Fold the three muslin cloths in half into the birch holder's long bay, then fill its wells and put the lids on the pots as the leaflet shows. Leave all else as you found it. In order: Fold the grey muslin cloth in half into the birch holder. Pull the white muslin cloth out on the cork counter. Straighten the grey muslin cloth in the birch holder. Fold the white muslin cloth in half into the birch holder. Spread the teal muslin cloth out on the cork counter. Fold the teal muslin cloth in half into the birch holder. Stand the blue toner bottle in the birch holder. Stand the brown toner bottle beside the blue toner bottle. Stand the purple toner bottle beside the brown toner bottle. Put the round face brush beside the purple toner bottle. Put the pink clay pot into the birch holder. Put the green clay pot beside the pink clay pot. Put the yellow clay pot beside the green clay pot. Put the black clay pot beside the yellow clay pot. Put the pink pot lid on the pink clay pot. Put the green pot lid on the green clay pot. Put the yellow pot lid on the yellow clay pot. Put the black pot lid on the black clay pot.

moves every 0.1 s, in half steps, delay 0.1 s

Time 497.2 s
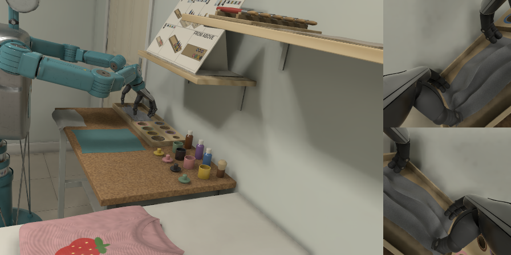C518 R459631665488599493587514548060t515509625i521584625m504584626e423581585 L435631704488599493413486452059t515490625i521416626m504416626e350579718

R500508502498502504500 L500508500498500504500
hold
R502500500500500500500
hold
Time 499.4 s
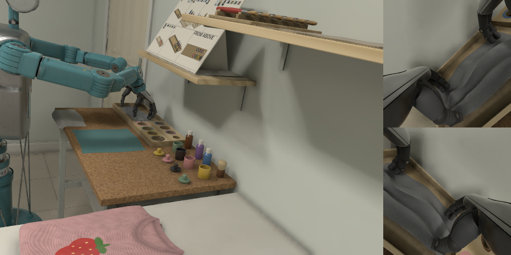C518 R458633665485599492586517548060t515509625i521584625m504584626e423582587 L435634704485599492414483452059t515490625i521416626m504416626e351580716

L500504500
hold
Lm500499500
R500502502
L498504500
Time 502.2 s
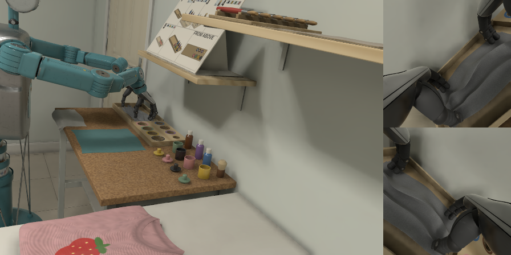C518 R460635666485599492586517548060t515509625i521584625m505584625e422583588 L436635704485599492414483452059t515491625i521416626m504417626e351580716

R506502504 L508502503m500498500
R506504504 L506502504i499498500
R506504504i500501500 L506504504i499497500m500497500
R508502503 L506504504
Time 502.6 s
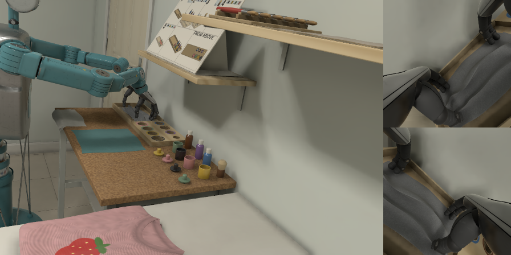C518 R461635667485599492586517548060t515509625i522584625m504585625e421582590 L438635705485599492414483452059t515491625i520417626m504416625e353580714

R508502503 L506504504
R506504504 L506504506i501497500
R506504504i499501500 L506502506
R506502504 L506502504
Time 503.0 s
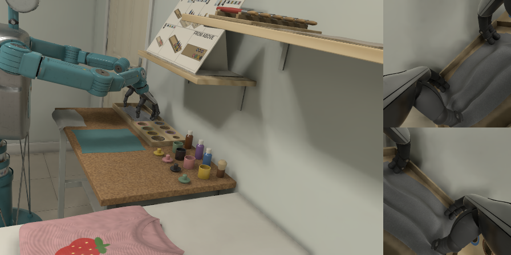C518 R462635667485599492586517548060t515509625i521584625m504584625e421582591 L439635706485599492414483452060t515491625i521416626m504416625e353580714

Lm499498500
Ri500503500
Rm501501501 Li500499499
Lm500499500
Rt500502500i500498500m500498501 Lt500498500i500502500m500502500
R500496500t500505500i500495500m500495500 L500496500t500496500i500506501m501505501
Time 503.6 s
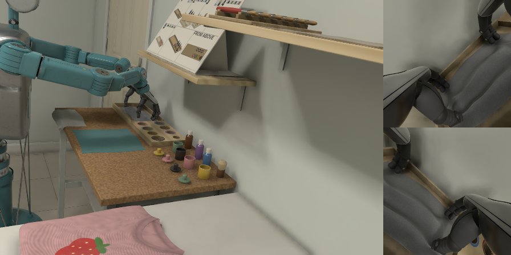C518 R463635668485599492586517548060t515509625i521585625m504584626e421582592 L440635706485599492414483452061t515490625i521414625m504415625e354580713

R500488498500500500500m500495500 L500488500
R500476498502500498500t500504500i500495500m500494500 L500476500500500498500t500496500i500505500m500505500
R500468496502500496500t500504500i500495500m500496500 L498468498502500496500t500496500i500505500m500505500
R491460493504500494500t500499500i501500500m500499500 L492460497503500492500
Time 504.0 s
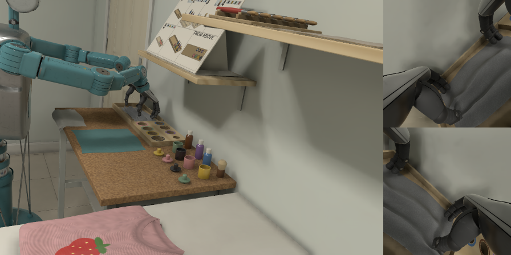C518 R463631667486599493587516548050t515514625i521579625m504578626e421581591 L439631706486599492414484452051t516486625i521421626m504420626e354579713

R485458487505500492500t500504500i500497500m500498500 L483456493505500490500t500499500i500502500m500501500
R476460480507500489500t500501500i500499500m500499500 L475458486507500487500t500492499i500506499m500503499
R472464476507500485500t500504500i500497500m500498500 L471464482507500485500t499500500i500501500m500501500
R468466474507500485500t500501500i500499500m500500499 L469466484507500485500t499499500i500499500
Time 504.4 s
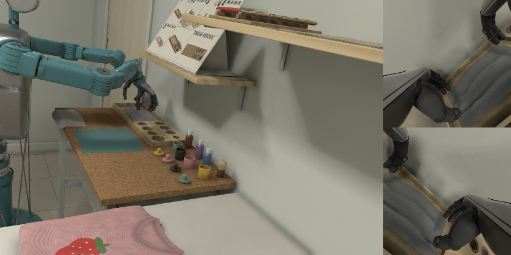C518 R459623664494600497587507548045t515516625i521577625m504576626e424579584 L436623704494600497413494452041t516481624i521426625m504424625e349577719

R468468476507500487500 L469468484507500487500m500499500
R472472478507500489500 L473472486507500489500
R477478482505500490500e506490469 L479478488505500490500e483488517
R483484485503500492500m500500501 L483484491503500492500
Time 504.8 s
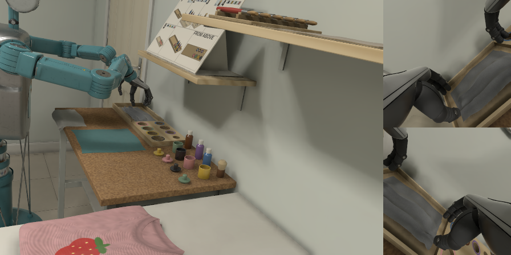C518 R454616659504600503588495548043t515517625i521576625m504576625e427579574 L430616701504600502413505452044t515482625i521424625m504424625e344576724

R487488491502500496500 L488488495502500496500
R494494494 L494496496
R498496498500500500500 L498498498500500500500
L500500500
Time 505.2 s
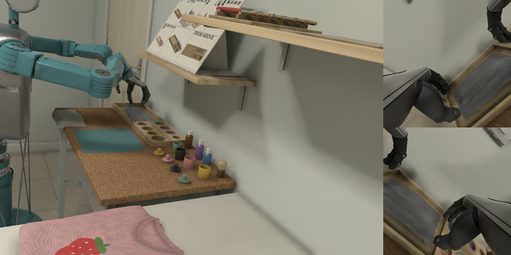C518 R452614658507600504587492548044t515518625i521576625m504576626e427578571 L428614700507600503413508452044t515482625i521424625m504424625e341574726

hold
hold
B496500500
B486500500
B472500500
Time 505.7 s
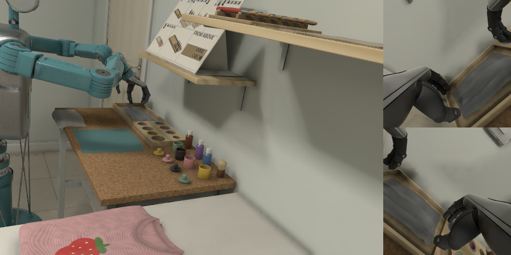C518 R451614657507600504587492548043t515518625i521576625m504576626e427578570 L428614700507600503413508452044t515482625i521424625m504424625e341574726

R496496498 B459500500
B449499500
B443499500
B442499500
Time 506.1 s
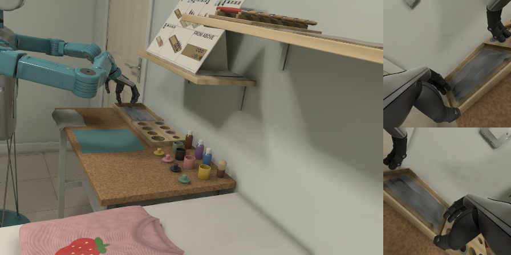C518 R437614649507600504587492548043t515518625i521576625m504576626e412578562 L413614692507600503413508452044t515482625i521424625m504424625e327574718

B444500500
B450500500
B459500500
B472499500
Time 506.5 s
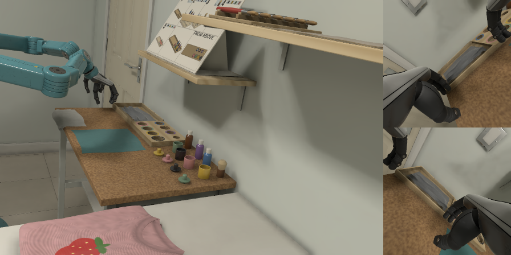C518 R415614637507600504587492548043t515518625i521576625m504576626e391578550 L391614679507600504413508452044t515482625i521424625m504424625e305574706

B486500500
hold
hold
hold
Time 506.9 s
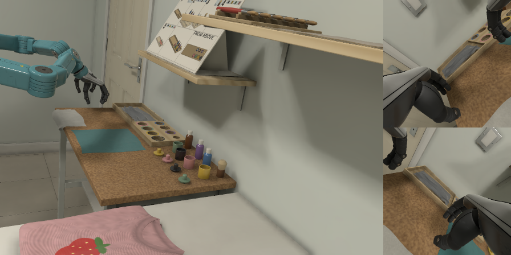C518 R408614633507600504587492548044t515517625i521576625m504576626e384578546 L385614676507600504413508452044t515482625i521424625m504424625e298574702

hold
hold
hold
hold
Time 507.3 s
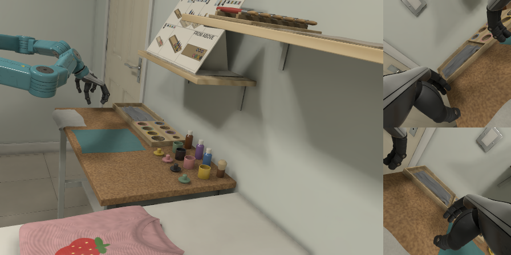C518 R408614633507600504587492548044t515517625i521576625m504576626e384578547 L385614676507600503413508452044t515482625i521424625m504424625e298574702

R492500495502500498500 L492500495502500498500
R481502489502500496500 L481502489502500496500
R471504484502500494500 L471504484504500494500
R462506481504500494500 L462506481504500494500
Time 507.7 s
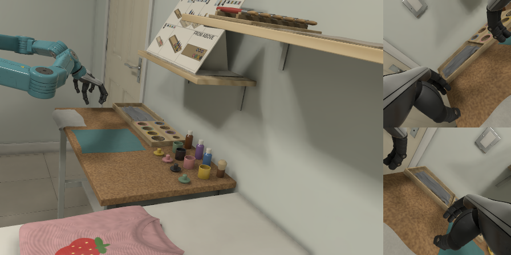C518 R406614632509599505587490548044t515517625i521576625m504576626e384578545 L382614674509599505413510452044t515482625i521424625m504424625e297575703

R452508474505500492500 L452506474505500492500
R443508468505500490500 L443506468505500490500
R439508466505500490500 L439508466507500489500e479510512
R439508468505500490500 L439508468507500489500e483508509
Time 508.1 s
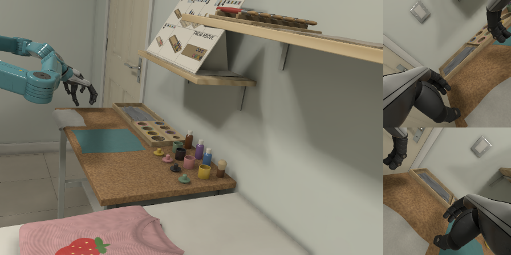C518 R395616626516598509586482548044t515517625i521576625m504576626e384581540 L372616669516598508414518452044t515482625i521424625m504424625e293578706

R439510468507500487500 L439510468507500489500e486512507
R439512466507500487500e497516486 L439514466507500489500e490520503
R441518468507500487500e495518492 L441518466507500487500e494526498
R444526470507500485500e492526497 L443524468509500485500e496530494
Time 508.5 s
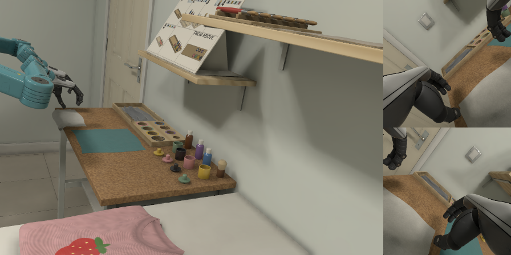C518 R383617619525596514584471546044t515517625i521576625m504576626e383585536 L360618662525596514416529454044t515482625i521424625m504424625e289580707

R448536472509500483500e488538499 L448536472511500483500e497538490
R452542474509500481500e484542501 L452542474511500481500e499544486
R458542479509500483500e484540503 L460542479509498483500e499542484
R467536484507500485500 L469536482507498485500
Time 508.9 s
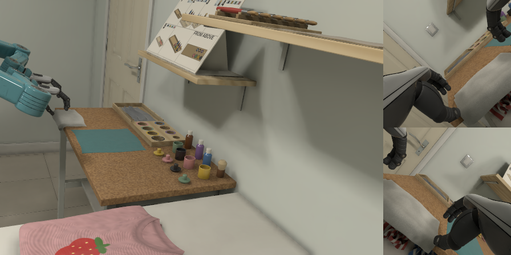C518 R373625614537591521579458544044t515517625i521576625m504576626e381592535 L349625656537590521421543456044t515482625i521424625m504424625e288588705

R477528488505500490500 L477528486505500490500
R483520491503500492500 L483520491504500494500
R490510495 L492510495
L498504498502500500500
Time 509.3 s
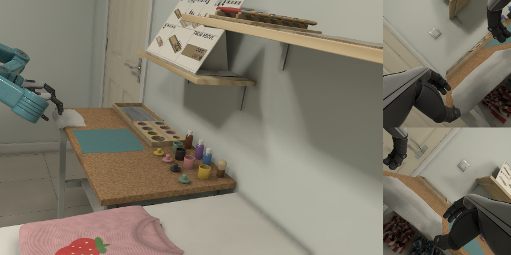C518 R368630611544587524576450542044t515517625i521576625m504576626e378598535 L345630654544587524424550458044t515482625i521424625m504424625e288595703

hold
hold
hold
R502504500502500498500t500495500i500505500m500505500 L500502500500500498500t500506500i500495500m500495500
R502508502502500496500t500489500i500511500m500511500 L500506502502500496500t500511500i500489500m500489500
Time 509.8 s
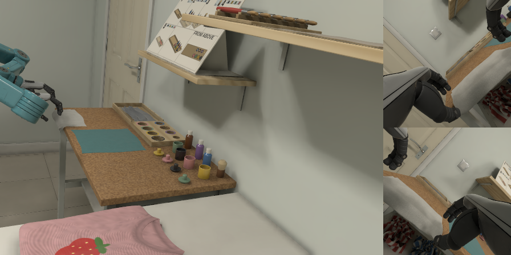C518 R368630611544586524576450542045t515517625i521577625m504577626e378599535 L345630654544586524424550458045t515483625i521423625m504423625e288595702

R502512502504500494500t500486500i500514500m500514500 L502512502504500494500t500514500i500487500m500487500
R502516502504500494500 L502516502503500492500
R504520502505500492500 L504520502505500492500m500495500
R504524504507500489500 L504524504505500490500
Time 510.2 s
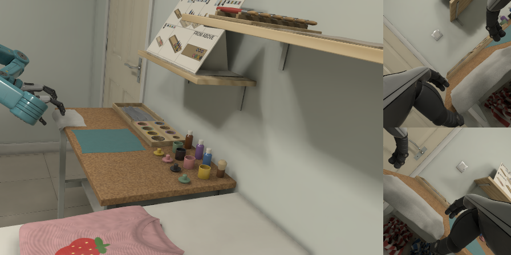C518 R369633612548584526574446541071t515504625i521590625m504590626e377600535 L345633654548584526427555459070t515496625i521410625m504410625e288597702

R506526506507500487500 L504526506505500488500i500499500
R506526506505500488500 L504524506505500488500
R504524504505500488500e488524495 L506524504507500487500e489524493
R504526502507500489500e483528491 L506526502507500489500e485528491
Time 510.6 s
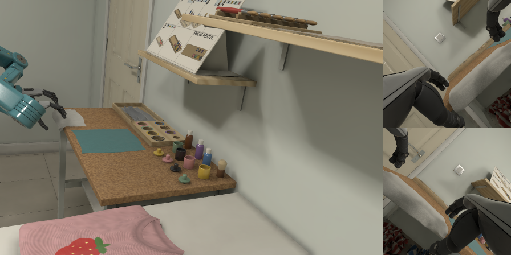C518 R370639613556577530568437538073t515503625i521590625m504591626e374605535 L347639655556577530432563462073t515497625i521409625m504409625e286602700

R506526504507500489500e483526491 L506526504507500489500e483526493
R510524505507500489500e485522493 L508522505505500490500e485522493
R513518509505500492500e487516493 L513518509503500492500e486516497
R519512511504500494500e491510493 L517512513504500494500e488510499
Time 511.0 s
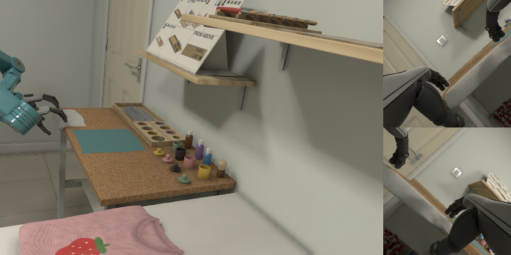C518 R372643614561572534563431534073t515503625i521590625m504591626e372609533 L349643656560572533437569465073t515497625i521409625m504409625e284606699

R521506510 L521506512
R523504510 L523504512
R525500512 L525502512
R523500512 L523500512
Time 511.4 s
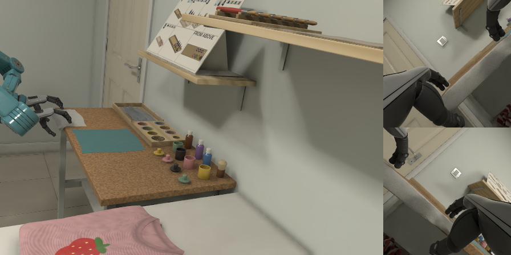C518 R377644617562570534562429534073t515503625i521590625m504591626e371610533 L353644659562571535438571466073t515497625i521409625m504409625e282607699

R521494512 L521494512
R519488511 L519488511
R513482507 L513482507
R506478504 L506478502
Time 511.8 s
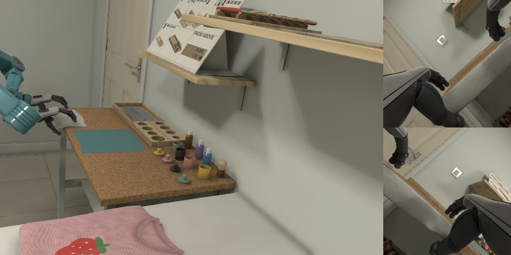C518 R381643619562570534562429534073t515503625i521590625m504591626e372608533 L358642661562571534438571466073t515497625i521409625m504409625e283605700

R502474502e510484501 L502474500e507484508
R502474500 L502474502e507484508
R502476500 L500476502e504488506
R500480500 L500480500
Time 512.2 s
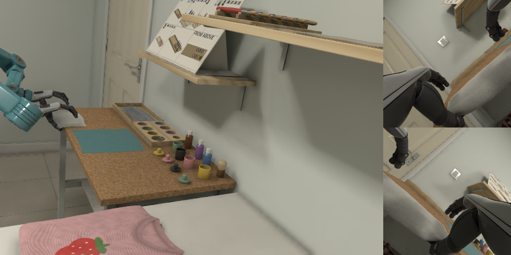C518 R382637619562571534562429534073t515503625i521590625m504591626e374605533 L358637662562571534438571466073t515497625i521409625m504409625e284602701

R500486500 L500484500
R500490502 L502490500
hold
R500498500
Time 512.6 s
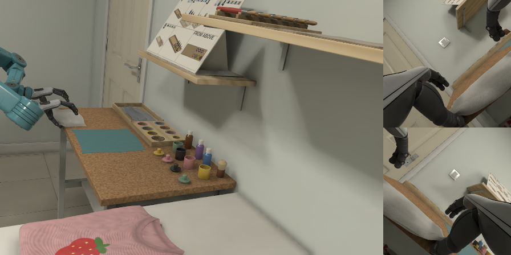C518 R382634619562571534562429534073t515503625i521590625m504591626e375604533 L358634662562571534438571466073t515497625i521409625m504409625e284601702

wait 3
R498502500t500504500i500495500m500495500 L498502500t500496500i500505500m500505500
R496504498 L496502498
R496504498t500504500i500495500m500495500 L494504498t500496500i500505500m500505500
R496502498t500504500i500495500m500495500 L494504496t500496500i500505500m500505500
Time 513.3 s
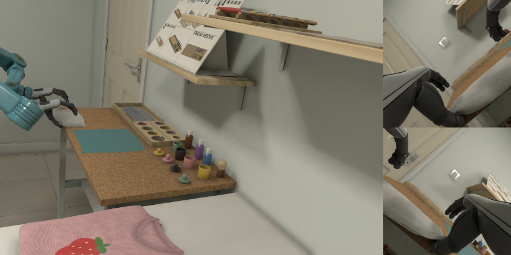C518 R381635619562570534562429534066t515506625i521586625m504587626e374605533 L358635661562571534438571466066t515494625i521414625m504413625e284601702

R496502498t500504500i500495500m500495500 Lt500496500i500505500m500505500
R496504496t500504500i500495500m500495500 L496502498t500496500i500505500m500505500
R496504496t500504500i500495500m500495500 L496504498t500496500i500505500m500505500
R496504496t500504500i500495500m500494500 L496504498t500496500i500505500m500505500
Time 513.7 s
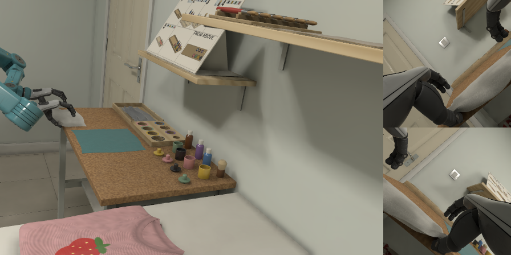C518 R380635619562570534562429534056t515510625i521580625m504581626e374605533 L357635661562571534438571466056t515490625i521419625m504419625e284602701

R496502498t500504500i500495500m500494500 L496504498t500496500i500505500m500505500
R496502498t500504500i500495500m500494500 L496502496t500496500i500505500m500505500
R496504498t500504500i500495500m500494500 L496502496t500496500i500505500m500505500
R496504498t500505500i500495500m500494500 L496504498t500496500i500505500m500505500
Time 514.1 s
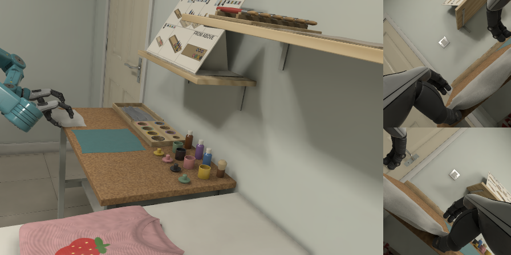C518 R379636618562570534562429534045t515514625i521574625m504574626e374606533 L356636660562571534438571466045t515486625i521426625m504425625e283603701

R496504498t500505500i500495500m500494500 L496504498t500495500i500505500m500505500
R496504498t500505500i500495500m500494500 L496504498t500495500i500505500m500505500
R496504496t500505500i500495500m500494500 L496504496t500495500i500505500m500505500
R496502496t500505500i500495500m500494500 L496504496t500495500i500505500m500505500
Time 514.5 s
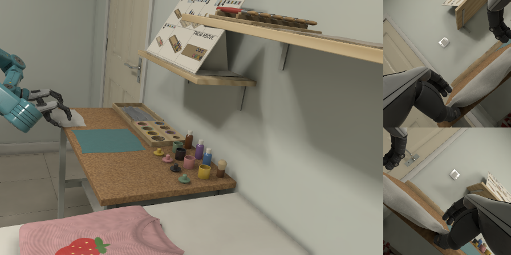C518 R379637618562570534562429534034t515519625i521569625m504567626e373607533 L355637660562571534438571466035t515481625i521431625m504431625e283603701

R496502498t500505500i500495500m500494500 L496504498t500495500i500505500m500505500
R496504498t500506500i500495500m500494500 L496502498t500495500i500506500m500505500
R496504498t500506500i500495500m500494500 L496502498t500495500i500506500m500505500
R496502498t500506500i500494500m500494500 L496504496t500494500i500506500m500505500
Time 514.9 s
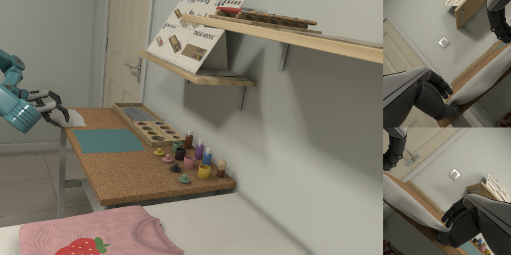C518 R378637617562571534562429534021t515525625i521563626m504560626e373607533 L354637659562571534438571466023t515475625i521437626m504437625e283604701

R496502498t500506500i500494500m500494500 L496504496t500494500i500506500m500505500
R496502498t500506500i500494500m500494500 L496504498t500494500i500506500m500505500
R496504498t500506500i500494500m500494499 L496504498t500494500i500506500m500505500
R496504498t500506499i500494499m500494499 L496504498t500494500i500506500m500506500
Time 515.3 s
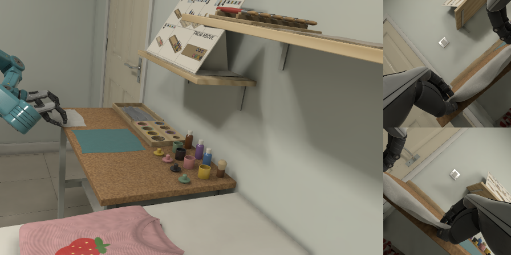C518 R377638617562570534562429534007t515532625i521556626m504553626e373608532 L353638659562571534438571466010t515469625i521444626m504443626e283604700

Rt500506500i500494499 L496502498t500494500i500507499m500506500
Rt500506500i500494499 Lt500494499i500506498m500506499
Lt500493499m500506499
Rt500506498i500496499m500497499 Lt500494498m500503498
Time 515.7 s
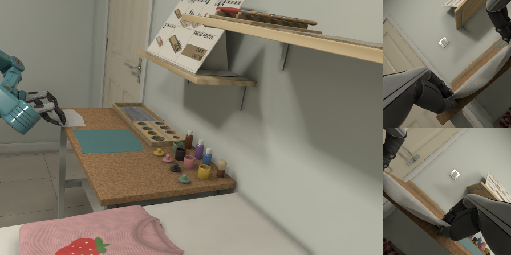C518 R376638617562570534562429534000t515536625i521551626m504549626e372608532 L353639658562571534438571466000t515465625i521450626m504448626e282605700

Rt501513496i499493498m500495498 Lt501488496i499508497m500504497
Rt501519493i499489496m500493496 Lt501482493i498513495m501506496
Rt502522492i498488495m501493496 Lt502480493m501507496
hold
R500500498 Lt502480493i499513495m500507497
